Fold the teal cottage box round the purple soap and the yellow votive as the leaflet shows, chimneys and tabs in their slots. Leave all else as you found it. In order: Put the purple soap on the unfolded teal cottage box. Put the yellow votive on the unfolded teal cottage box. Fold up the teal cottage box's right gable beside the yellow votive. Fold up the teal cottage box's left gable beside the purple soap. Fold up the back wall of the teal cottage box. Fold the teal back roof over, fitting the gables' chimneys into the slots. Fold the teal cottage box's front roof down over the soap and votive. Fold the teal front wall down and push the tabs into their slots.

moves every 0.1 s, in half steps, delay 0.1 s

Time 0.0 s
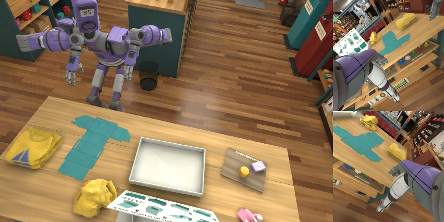C550 R384729496500600500475500403096t515488623i521606624m504606625r487607622e315689522 L461718505500600500525500597096t515512623i521394624m504394625r487393622e514700579

hold
R500496500 L500496500e498492504
R500488500e500490502 L500488500e497476512
R500474502e500478504 L500476502e495460516
R500464502e500468506 L500464502e495450516
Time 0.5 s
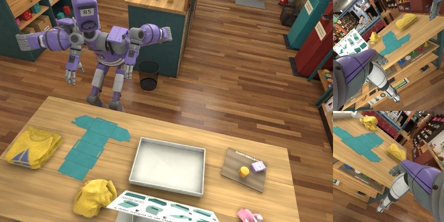C550 R384727496500600500475500403096t515488623i521606624m504606625r487607622e315688522 L461717505500600500525500597096t515512623i521394624m504394625r487393622e513697580

R500454500e502462506 L500454500e497448510
R500456500e502464506 L500456500498500500500e498454506
R500456500498500500500e500462506 L500458500e500454506
R500458500e501458508 L500458500e500452504
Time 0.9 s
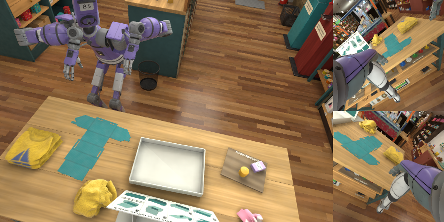C550 R384717496500600500475500403096t515488623i521606624m504606625r487607622e315681523 L461707505500600499525501597096t515512623i521394624m504394625r487393622e513687582

R500460500e501458508 L500458500e500452504
R500460500e500460506 L500460500e500456502
R500460500e500462506 L500462500e500458502
R500456500e501458508 L500458500e500456502
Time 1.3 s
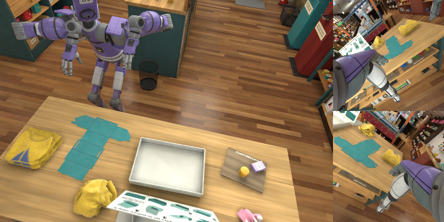C550 R384708496500600499475499403096t515488623i521606624m504606625r487607622e315672525 L461698505500600499525501597096t515512623i521394624m504394625r487393622e513677583

R500460500e500462506 L500460500e502460502
R500460500e500460506 L500460500e502458502
R500462500e501460508 L500462500e502458502
R500462500e501458508 L500460500e502458502
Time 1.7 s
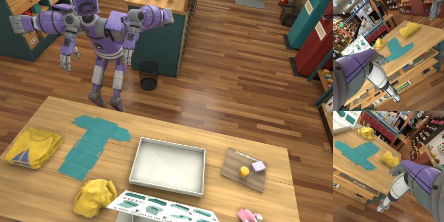C550 R384701496500600499475499403096t515488623i521606624m504606625r487607622e315664526 L461690505500600499525501597096t515512623i521394624m504394625r487393622e513668583

R500462500e501460508 L500460500e502458502
R500462500e501460508 L500462500e502460502
R500464500e501462508 L500464500e504462502
R500464500e501462510 L500464500e504460502
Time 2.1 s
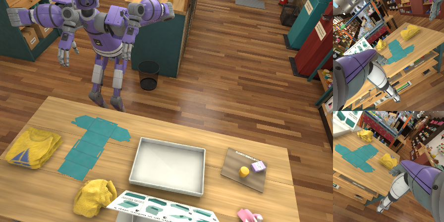C550 R384691496500600499475499403096t515488623i521606624m504606625r487607622e315655528 L461681505500600499525501597096t515512623i521394624m504394625r487393622e513659584

R500464500e501462510 L500466500e504458502
R500466500e501460510 L500466500e504456500
R500474498e499462512 L500472498e506454502
R500488498502500500500e499476508 L500484498e504462502
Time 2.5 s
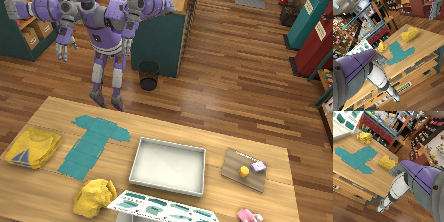C550 R384685496500600499475499403096t515488623i521606624m504606625r487607622e315647530 L461674505500600499525501597096t515512623i521394624m504394625r487393622e514650583

R498498498 L498496498502500500500e500480500
L500504498e498496498
L500500500
hold
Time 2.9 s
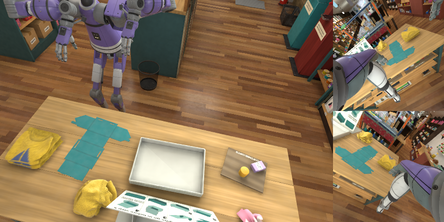C550 R383684495500600501475500403096t515488623i521606624m504606625r487607622e315645531 L461673505500600501525499597096t515512623i521394624m504394625r487393622e514645583

hold
hold
R504502502502500498500
R508506505505500492500
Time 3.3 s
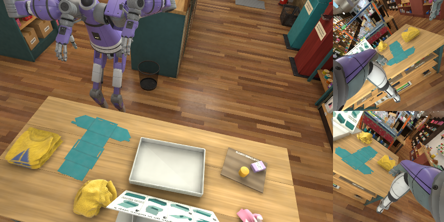C550 R383683496500600500475500403096t515488623i521606624m504606625r487607622e315644531 L461673505500600500525500597096t515512623i521394624m504394625r487393622e514645584

R517512513511502483500
R525518518516504475500e490518499
R534520526522506468500
R542520533529508460500
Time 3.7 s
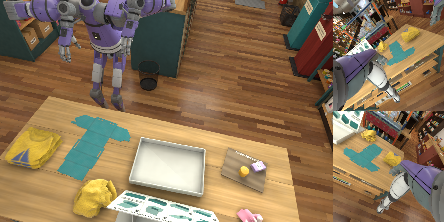C550 R388687499514599509474513404096t515488623i521606624m504606625r487607622e314647530 L461672505500600500525500597096t515512623i521394624m504394625r487393622e514645584

R549518541537512453500e488546495
R553510544542516447500e486552497
R560500552552520440500e482558499
R560486554562524436500e480566503
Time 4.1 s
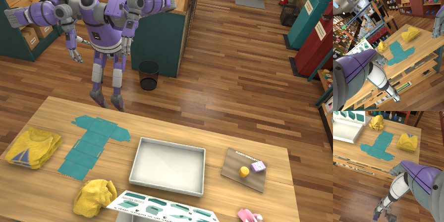C550 R401689509549581532476548415096t515488623i521606624m504606625r487607622e312656529 L461673505500600500525500597096t515512623i521394624m504394625r487393622e514645584

R558468552571528431500e480574507
R549448543579532430500e481580511
R538430531593536429500e481588515
R523410514605538427500e482592523
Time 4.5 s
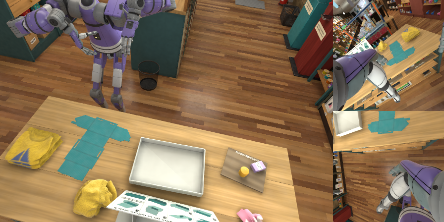C550 R414679520585524546497591458096t515488623i521606624m504606625r487607622e308671531 L461673505500600500525500597096t515512623i521394624m504394625r487393622e514645584

R503396492615538426500e482594529
R484390465625534425500e486590535
R466396436629530425500e492584537
R454410413625526429500e498572534
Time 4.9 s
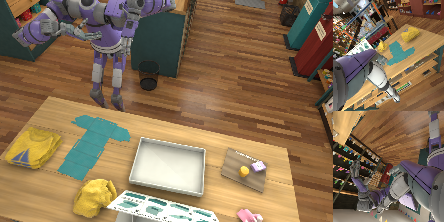C550 R413654515586449507546582535096t515488623i521606624m504606625r487607622e304690536 L461672505500600500525500597096t515512623i521394624m504394625r487393622e514645584

R449436401618522436500e502560528
R449458395608520440500e503544520
R448474391602520443500e505532514
R455492399591520452500
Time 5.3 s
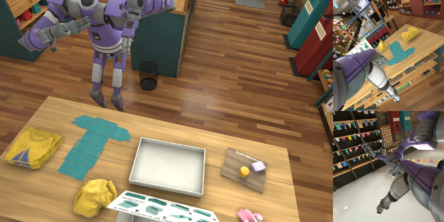C550 R402641491554438443576506565096t515488623i521606624m504606625r487607622e304701542 L461673505500600500525500597096t515512623i521394624m504394625r487393622e514645584

R459506405585522458500
R462516414580524464500
R465524426574526471500
R468530440567526479500e501482490
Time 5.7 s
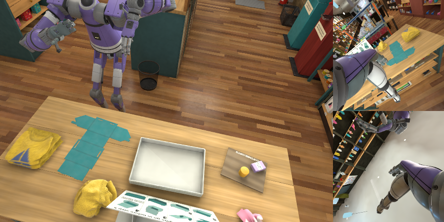C550 R392643470527474408578450537096t515488623i521606624m504606625r487607622e305703542 L461672505500600500525500597096t515512623i521394624m504394625r487393622e514645584

R471534456561526488500e501480488
R472538470558528492500e499472486
R471546480558528496500e497468484
R467550492556528498500
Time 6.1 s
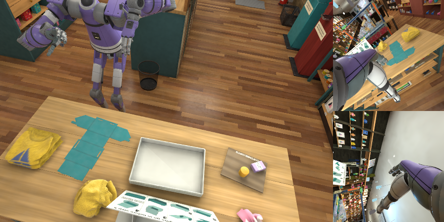C550 R385653461508515401576435496096t515488623i521606624m504606625r487607622e305699540 L461672505500600500525500597096t515512623i521394624m504394625r487393622e514645584

R464558502554528500500
R459560513554528500500
R449568520556528498500
R440572528554532492500
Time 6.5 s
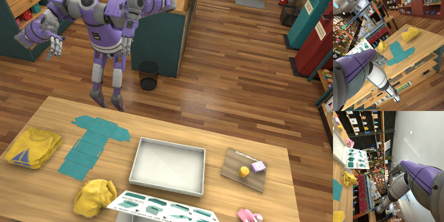C550 R377665462491549413572442461096t515488623i521606624m504606625r487607622e304693538 L461672505500600500525500597096t515512623i521394624m504394625r487393622e514645584

R428580535555536486500e483500513
R417588542557542478500e478510524
R411592548556548470500e476524532
R411594552552554464500e475534540
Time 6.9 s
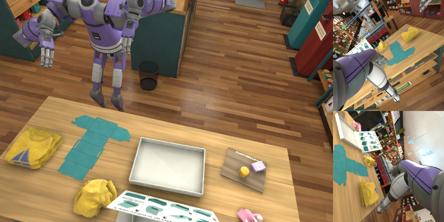C550 R360686472480583449547462420096t515488623i521606624m504606625r487607622e301694541 L461672505500600500525500597096t515512623i521394624m504394625r487393622e514645584

R417588552544556465500
R425576551536552469500
R437564546530546476500
R447554540525542480500
